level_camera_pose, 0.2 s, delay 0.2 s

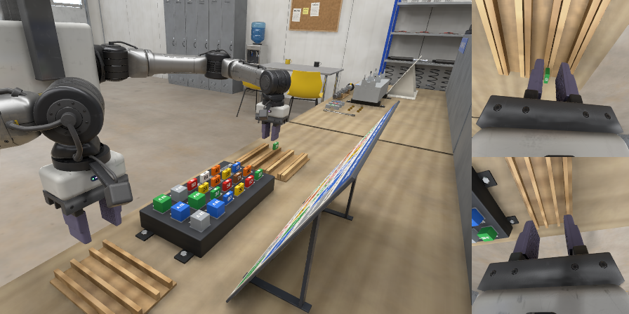R -201 274 357, 0 100 0, -55 0 -84, 40. L 125 320 904, 0 100 0, -84 0 54, 22. Base. Camera 409, 1 41 91, 100 -3 0
R450568339500600500445500416040 L531580476500600500416500554022 B500500500

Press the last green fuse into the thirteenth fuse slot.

R450569339500600500445500416040 L538584488500600500416500554022
